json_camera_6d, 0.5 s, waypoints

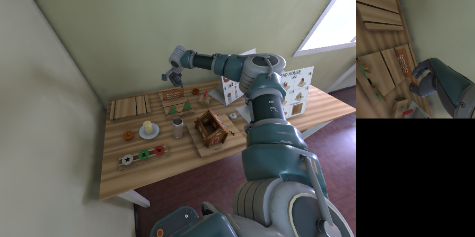R 7 -208 732, 42 48 77, -65 -44 62, 25, tips 14 27 125, 24 66 126, 6 66 126, -10 40 66, -21 39 59. Base. Head -26 49. Camera 599, 0 -66 -75
{"arm": {"position": [0.007, -0.208, 0.732], "rotation": [-0.640, 0.758, -0.124, -0.646, -0.445, 0.620], "gripper": 0.025, "thumb": [0.014, 0.027, 0.125], "index": [0.024, 0.066, 0.126], "middle": [0.006, 0.066, 0.126], "ring": [-0.010, 0.040, 0.066], "little": [-0.021, 0.039, 0.059]}, "base": [0.000, 0.000, 0.000], "head": [-0.458, 0.850]}

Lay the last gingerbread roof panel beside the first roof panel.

{"arm": {"position": [-0.039, -0.219, 0.821], "rotation": [-0.905, 0.422, 0.045, -0.311, -0.731, 0.608], "gripper": 0.025, "thumb": [0.015, 0.026, 0.125], "index": [0.023, 0.066, 0.126], "middle": [0.006, 0.066, 0.126], "ring": [-0.010, 0.041, 0.066], "little": [-0.021, 0.039, 0.059]}, "base": [0.000, 0.000, 0.000], "head": [-0.457, 0.850]}
